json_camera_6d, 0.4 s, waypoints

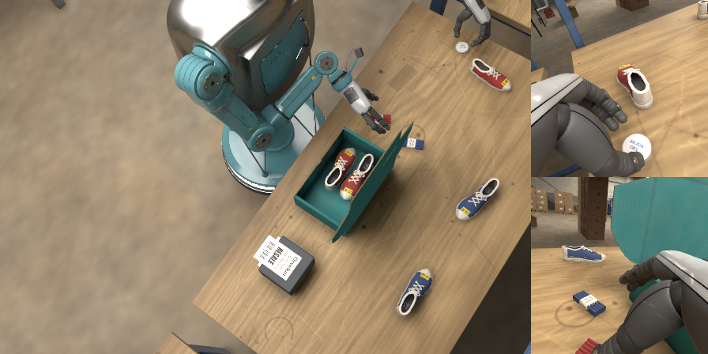R 338 -189 1630, 73 30 61, 13 82 -56, 96, tips 15 -12 123, 21 106 124, 4 106 125. L 620 -429 1710, -14 62 77, -81 -52 27, 41, tips 15 -19 124, 21 -75 125, 4 -75 126. Base. Camera 2398, -12 -31 -94
{"right": {"position": [0.338, -0.189, 1.630], "rotation": [0.669, -0.487, -0.561, 0.131, 0.821, -0.556], "gripper": 0.096, "thumb": [0.015, -0.012, 0.123], "index": [0.021, 0.106, 0.124], "middle": [0.004, 0.106, 0.125]}, "left": {"position": [0.620, -0.429, 1.710], "rotation": [-0.565, 0.592, -0.575, -0.814, -0.515, 0.269], "gripper": 0.041, "thumb": [0.015, -0.019, 0.124], "index": [0.021, -0.075, 0.125], "middle": [0.004, -0.075, 0.126]}, "base": [0.000, 0.000, 0.000]}

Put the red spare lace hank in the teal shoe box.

{"right": {"position": [0.323, -0.189, 1.654], "rotation": [0.683, -0.241, -0.690, -0.011, 0.941, -0.339], "gripper": 0.096, "thumb": [0.015, -0.012, 0.123], "index": [0.021, 0.106, 0.124], "middle": [0.004, 0.106, 0.125]}, "left": {"position": [0.620, -0.429, 1.710], "rotation": [-0.565, 0.592, -0.575, -0.814, -0.515, 0.269], "gripper": 0.041, "thumb": [0.015, -0.019, 0.124], "index": [0.021, -0.075, 0.125], "middle": [0.004, -0.075, 0.126]}, "base": [0.000, 0.000, 0.000]}
